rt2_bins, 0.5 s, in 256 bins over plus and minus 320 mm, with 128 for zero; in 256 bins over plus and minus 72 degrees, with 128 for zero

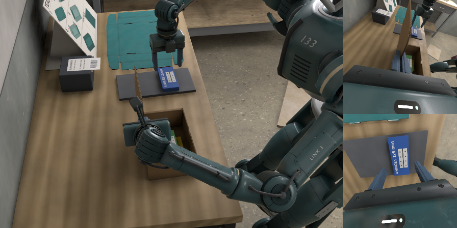R 449 -299 84, 0 -1 -100, -99 -17 0, 76. L 560 121 194, 4 -90 -43, -100 -5 1, 3. Base. Camera 586 1024 970, -8 -76 -64, -99 12 -2

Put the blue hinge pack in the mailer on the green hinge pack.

0 127 125 128 128 129 119 79 128 128 128 128 128 128 255 128 128 128
